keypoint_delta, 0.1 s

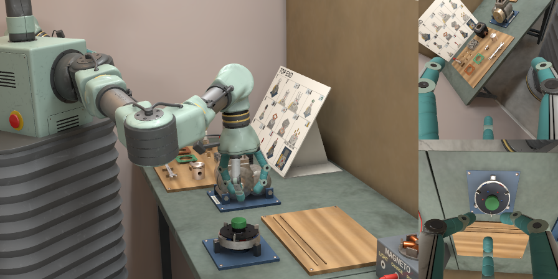R 55 517 1384, 7 100 -2, 25 0 97, 46, tips 0 -32 146, 27 15 146, -27 15 146. L -412 361 2030, 73 66 -16, -21 0 -98, 142, tips 0 82 147, 71 -41 147, -71 -41 147. Base. Camera 669, -1 28 96, 100 4 0

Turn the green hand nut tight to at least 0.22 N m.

R507487498538492483532496493t500500500i500500500m500500500 L500500500500500500500500500 B500500500
